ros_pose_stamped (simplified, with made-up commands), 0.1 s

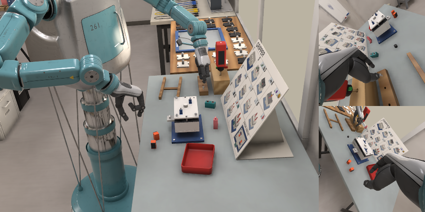R 410 -247 992, 0 0 -100, 57 82 0, 17, tips 15 24 124, 15 69 125, 7 44 74. L 406 274 878, 0 0 -100, -70 71 0, 12, tips 15 -28 124, 15 -66 126, 6 -44 74. Base. Camera 1039 -1012 1599, -49 71 -51, 85 52 -9
right_pose: {position: {x: 0.4102, y: -0.2474, z: 0.9924}, orientation: {x: 0.300, y: 0.954, z: 0.002, w: 0.002}}
right_gripper: {position: 0.0173}
right_thumb: {thumb_x: 0.0152, thumb_y: 0.0241, thumb_z: 0.1240}
right_index: {index_x: 0.0150, index_y: 0.0693, index_z: 0.1253}
right_middle: {middle_x: 0.0066, middle_y: 0.0436, middle_z: 0.0739}
left_pose: {position: {x: 0.4062, y: 0.2743, z: 0.8785}, orientation: {x: -0.378, y: 0.926, z: 0.000, w: 0.001}}
left_gripper: {position: 0.0119}
left_thumb: {thumb_x: 0.0150, thumb_y: -0.0278, thumb_z: 0.1245}
left_index: {index_x: 0.0152, index_y: -0.0657, index_z: 0.1257}
left_middle: {middle_x: 0.0064, middle_y: -0.0437, middle_z: 0.0743}
base: {forward: 0.0000, left: 0.0000, turn_left: 0.000}

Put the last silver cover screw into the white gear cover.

right_pose: {position: {x: 0.4103, y: -0.2475, z: 0.9923}, orientation: {x: 0.300, y: 0.954, z: 0.002, w: 0.002}}
right_gripper: {position: 0.0176}
right_thumb: {thumb_x: 0.0153, thumb_y: 0.0239, thumb_z: 0.1240}
right_index: {index_x: 0.0152, index_y: 0.0694, index_z: 0.1253}
right_middle: {middle_x: 0.0065, middle_y: 0.0436, middle_z: 0.0740}
left_pose: {position: {x: 0.4054, y: 0.2804, z: 0.8618}, orientation: {x: -0.378, y: 0.926, z: 0.002, w: 0.002}}
left_gripper: {position: 0.0125}
left_thumb: {thumb_x: 0.0149, thumb_y: -0.0270, thumb_z: 0.1248}
left_index: {index_x: 0.0147, index_y: -0.0659, index_z: 0.1258}
left_middle: {middle_x: 0.0064, middle_y: -0.0437, middle_z: 0.0739}
base: {forward: 0.0001, left: -0.0002, turn_left: 0.000}
